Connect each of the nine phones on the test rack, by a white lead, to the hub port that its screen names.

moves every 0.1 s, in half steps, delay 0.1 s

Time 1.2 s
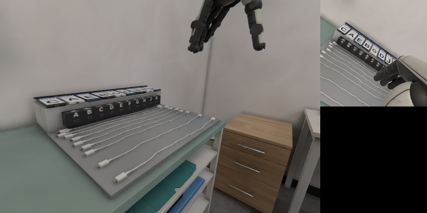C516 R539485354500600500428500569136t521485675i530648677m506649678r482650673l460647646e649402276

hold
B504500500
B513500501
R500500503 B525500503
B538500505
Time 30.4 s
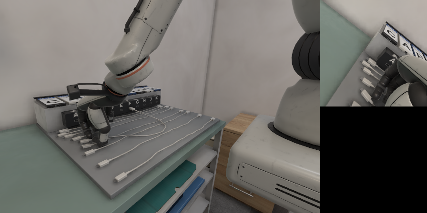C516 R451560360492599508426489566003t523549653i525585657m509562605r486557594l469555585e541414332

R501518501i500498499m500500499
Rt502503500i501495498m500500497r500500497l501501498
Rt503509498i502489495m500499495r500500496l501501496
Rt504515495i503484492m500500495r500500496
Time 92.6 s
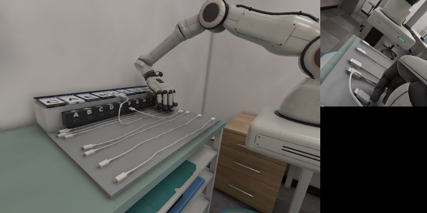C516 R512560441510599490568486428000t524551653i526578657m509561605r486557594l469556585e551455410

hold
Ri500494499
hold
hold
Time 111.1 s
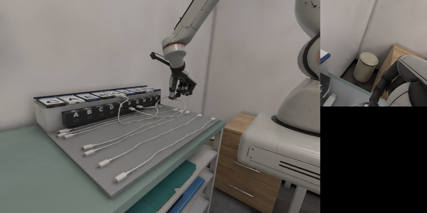C516 R522542446487597520565493576000t525557654i527573657m510564589r486561579l469560572e570409366

R456482415t502513494i503487492
R446490410t502515492i503485490
R444494410t503517491i504484489
R444496410t503518490i504482488
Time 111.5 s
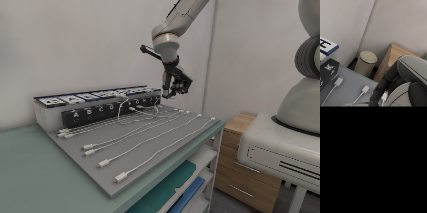C516 R511538425488597521565492575000t524558654i527572657m510564589r486561579l469560572e569407356

R442496409
R444494410
R444494410
R442496412t503516492i503485490
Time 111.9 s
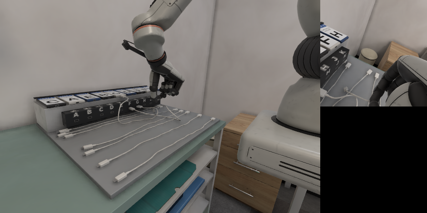C516 R498537406488597521565492575000t524558654i527572656m510564589r486561579l469560572e563409350

R435502419
R427506425m500500501r500499500
R422510434t502512494i502489492m500501497r500501497l500501498
R416514439t502507496i501493495m500501496l500501497
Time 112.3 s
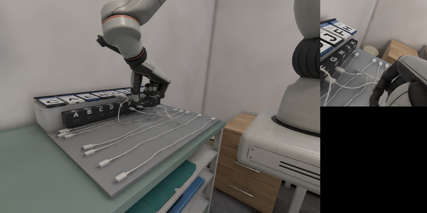C516 R482538389488597521565492575000t524558654i527573657m510564589r486561579l469560572e553415345

R411516440t501503498i501497497r500501497
R413516442t500498500i500501500m500501498r500502498l500501499
R413516442t500498500m500499504r500499502l501499503
R413516442i500501500m500498507r500498505l501498505
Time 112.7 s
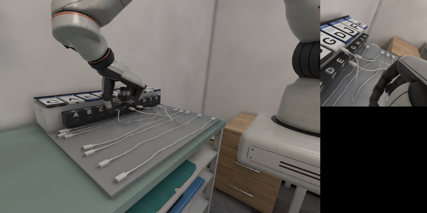C516 R463541377489597520565492575000t524556654i527575657m510565585r486562577l468561570e539426340

R411516440i500500499m499497508r500497506l502497506
R414516443t501503498i501497497m499498507r500498506l501498505
R421522451t502511495i502490494
R432528460t503517491i503484490m500501500r500501500l501500500
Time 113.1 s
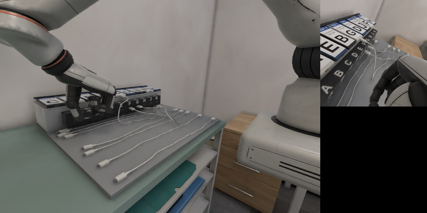C516 R444545364489597520565492575000t524557653i528574655m509562595r486559584l469558576e526442335

R451530474t502512494i502489493m501500496r500501496l501501497
R472524488t501506497i500494497m501500496
R487514495t501501499i499499499m500501496r499501496l500501497
Rt499496501i494504502m500501496r499501497l500501497
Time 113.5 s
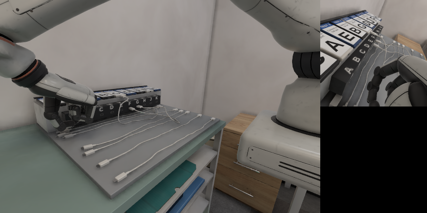C516 R436550361489597520565492575000t524558652i530573655m509563591r486560581l469559573e521452333

Ri498503501m500501498r499501499l500501499
Rm500500503r500500502l501499502
R500498503t501503499i501497498m500499506r500499505l501498505
R491502511t502511495i502489494
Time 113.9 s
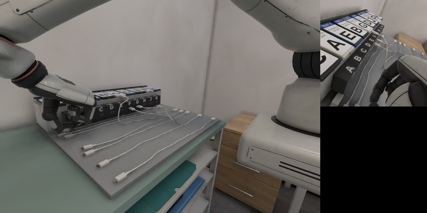C516 R436550361488597519565493576000t524555653i528576656m509563592r486560582l469558574e521452333

R480506519t503518491i503483490m500500501r500500501l500500501
R467512526t502514493i501487492m500501496r500501496l500501497
R462518530t502508496i501492495r500501496
R471528524t502503498i502497498m500501496r500501496l500501497
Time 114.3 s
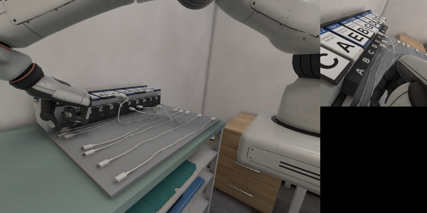C516 R429553366488597519565493575000t523558652i527573654m509564591r486560581l469558573e517462335

R485532514t501498501i501501501m500501496r500501497l500501497
R497528503t500496501i498504501m500501497r500502498l500502498
R504520499i499503501m500499502r500500502l501500502
R516510491m500498506r500498504l501498504
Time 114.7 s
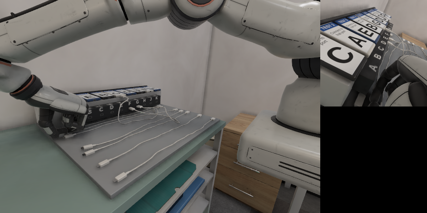C516 R427559368488597519565493576000t524557652i528575656m509565587r486562578l468560571e515468336

R527508485t501505499i501493497m500498507r500497506l501498505
R537506481t501512496i502486493r500499503
R540502479t501516493i502483490m500501499r500501499l501500500
R539500480i499485491m500501497l501501498
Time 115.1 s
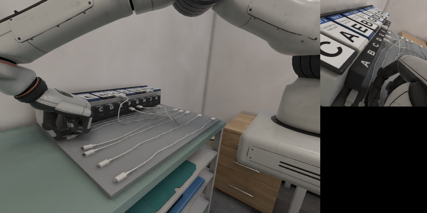C516 R432560365487597519565494576000t526558652i534572654m509562594r486559584l469558576e517461335

R532492484t501516492i495488493m500501496r499501497l501501497
R519480494t504516493i502485492r499501497l500501498
R507470499t504516493m500500498
R503466500
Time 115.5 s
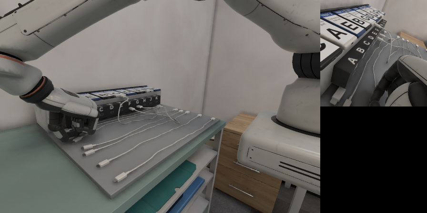C516 R437557362487597519565494576000t523559652i527573655m509564590r485561580l469559573e521453333

R503468500t504512494i503488493m500501496r500501497l500501497
R503480500t503507496i502493495r500501497
R503492500t502502499i501498498m500501496r500501497
Rt501497501i501502501m500501498r500502498l500501498
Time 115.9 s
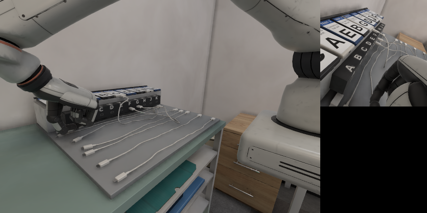C516 R437553362488597519565493576000t523558652i527573656m510565586r486562577l468560570e521451333

Rt501497501i500502500m500499503r500500502l501499502
R503498500500498500500m500499506r500499502l500500503
R504498502500494500500t500496500i500504500m500499508l500499504
R504498502499488499500t500493501i499508501m500497510r500498505l501497507
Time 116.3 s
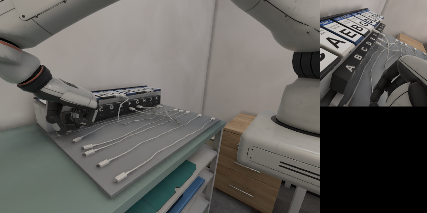C516 R437553362487597519563493577000t524555653i527576656m510564591r486561579l468560572e522451333

R506496503499480499500t500492501i498510501m499499510r500497509l501497508
R507496504500472497500m499500509l501498506
R508496506499466496500m499500508
R507494504499464496500m500499505r500500503l501500502
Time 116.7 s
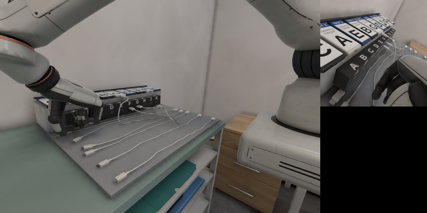C516 R438553363487598516550492587005t524548654i525586657m509562601r486558587l468557580e524446333

R507494504499464496500t501500500m500500503r500500503l501500502
R507496504499464496500l501500502
R508496506500464497500t500501500r500500503l501500502
R508494506500464497500r500500503
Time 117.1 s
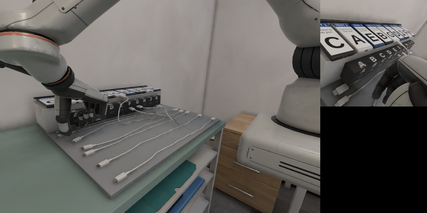C516 R439552364486598511520492598006t525547654i525587657m509562605r486558591l469557582e531435334

R508494506502464496500l501499502
R508496506502464496500r500499502
R508498503502464496500
R507496504502464496500
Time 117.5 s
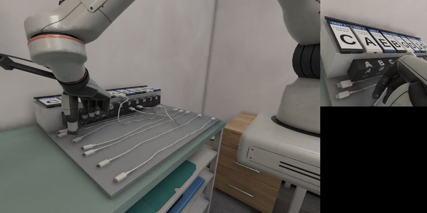C516 R440552364487599508492491599005t524548654i525587657m509562605r486557594l470556584e537428336

R508496506502466496500
R508496506502466496500
R508496503501464499500
R508496503501464499500t500501501
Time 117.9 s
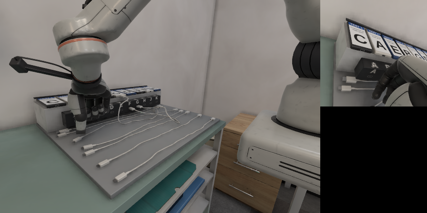C516 R441552365489599506465490593005t524548654i525587657m509562605r486557594l470556584e542423339

R508496506503464497500
R507496504503464497500t500501500
R507496504503464497500
R508496506503466497500
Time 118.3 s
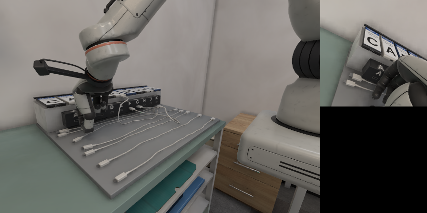C516 R442552366490599506440489579004t524549655i525587657m509562605r486557594l470556584e547419342

R508496503503466500500
R508496503503464500500
R507496504503466500500
R505498506503468500500
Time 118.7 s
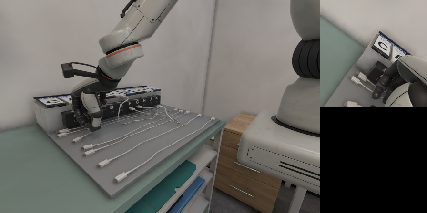C516 R444551367490599506421488560004t524549654i525587657m509562605r486557594l470556584e550417345

R506498503503476500500
R506496503501486499500
R504496502500494500500
R503498500
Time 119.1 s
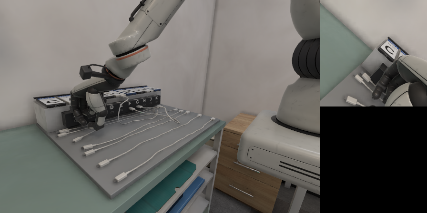C516 R444551367490599507414488549004t524549654i525587657m509562605r486557594l470556584e552416347

hold
hold
R496508496
R489520491500498500500
